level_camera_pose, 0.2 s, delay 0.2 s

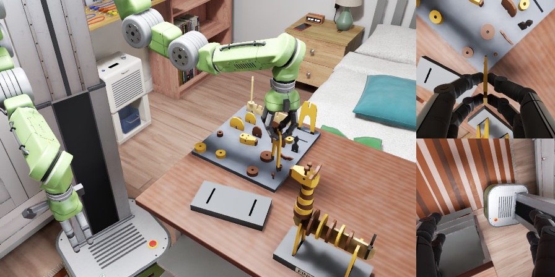R -386 766 624, -14 97 18, -61 -23 76, 126, tips 18 -74 147, 18 74 147, -18 74 147, -18 -74 147. L 188 651 851, 1 100 0, 99 -1 13, 0, tips 18 7 147, 18 -9 147, -18 -8 146, -18 8 146. Base. Camera 855, -2 62 79, 100 3 0
R404691406486597518439477576126t500500500i500500500m500500500r500500500 L547663463501600500599499513000t500500500i500500500m500500500r500500500 B500500500

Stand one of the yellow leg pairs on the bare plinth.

Rr500500501 L536667444500600500599500483000t500488494i500517492m500517492r500485492
